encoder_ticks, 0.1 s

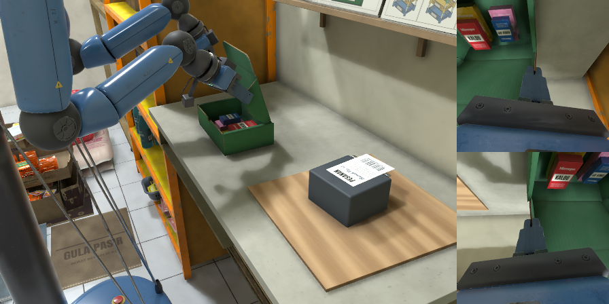R joints -20 -16 122 -16 -62 16, 481 -129 1025, 73 0 -68, -8 99 -8, 2. L joints -15 3 112 0 -87 -9, 528 92 1030, 46 -13 -88, 40 92 7, 2. Torso joints 822. Base. Camera -18 -949 1401, 41 77 -48, 86 -50 -6
1822,1870,3431,1865,1346,2225,2,1875,2081,3323,2054,1064,1945,2,822,0,0,2048

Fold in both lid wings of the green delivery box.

1702,1862,3382,1643,1355,2564,0,1836,2023,3347,1998,1158,2142,0,822,0,0,2048
